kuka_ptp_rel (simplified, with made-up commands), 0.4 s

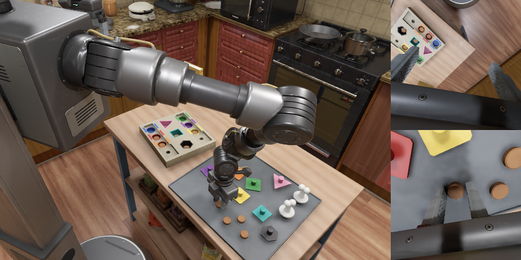R joints 60 79 -122 115 -32 -27 -31, 223 -489 27, 0 0 -100, -59 -80 0, 32. L joints 136 5 -92 125 -61 37 -141, 314 15 491, 0 0 -100, 0 100 0, 110. Torso joints 914. Base. Camera -353 -615 832, 72 28 -64, 38 -92 2

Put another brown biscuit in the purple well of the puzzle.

R: PTP_REL {A1 -0.02, A2 0.06, A3 0.02, A4 0.09, A5 0.00, A6 -0.06, A7 -0.01}
R: GRIP(23.7)
